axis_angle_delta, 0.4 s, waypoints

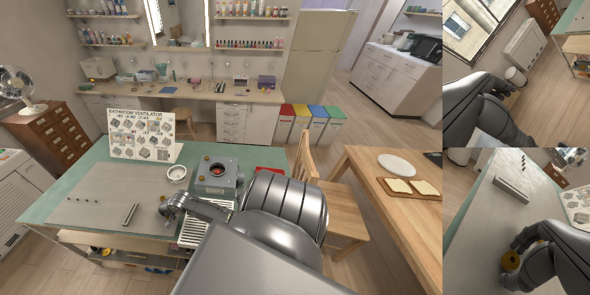R 465 -280 23, -1 0 -100, 100 -1 -1, 38, tips 13 14 104, 20 64 105, 5 65 105, -8 34 55, -18 33 50. L 384 416 420, 0 0 -100, -100 0 0, 81, tips 13 10 103, 18 -89 104, 3 -90 105, -11 -90 102, -24 -88 86. Base. Head -62 42. Camera 91 -73 758, 34 -66 -67, -89 -46 0

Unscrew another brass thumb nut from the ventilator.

right position: -0.3 -1.2 4.3; rotation: -0.01 0.01 -1.00 4.2; gripper: 3.8; thumb: 0.0 0.0 0.0; index: 0.0 0.1 0.0; middle: 0.0 0.0 0.0; ring: 0.0 0.0 -0.1; little: 0.0 0.0 -0.1
left position: 0.0 0.0 0.0; rotation: 0.87 -0.48 -0.03 0.1
base: 0.0 0.0 0.0
head: 0.1 0.0
